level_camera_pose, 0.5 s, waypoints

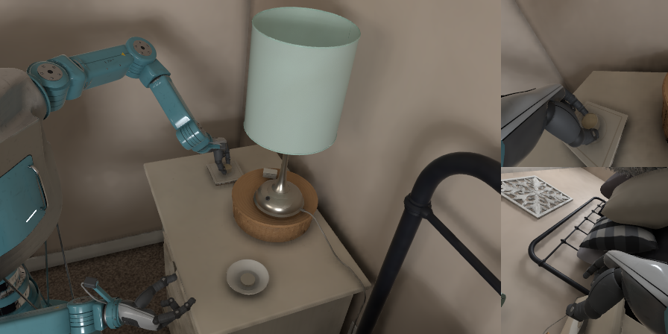R -92 828 604, 77 -24 60, 62 0 -79, 40, tips 15 9 124, 15 84 125, 6 44 75. L -13 890 1144, 33 94 -5, -22 3 -98, 19, tips 16 -24 124, 16 -70 125, 6 -45 62. Camera 1702, 5 61 79, 100 -8 0
R477707401577476560562500421040t500500500i500500500m500500500 L497723536533594495478503402019t500500500i500500500m500500500

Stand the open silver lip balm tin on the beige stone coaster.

R477707401577476560562500421039m500499500 L496718536533594496479503402036t500511500i500489500m500502508
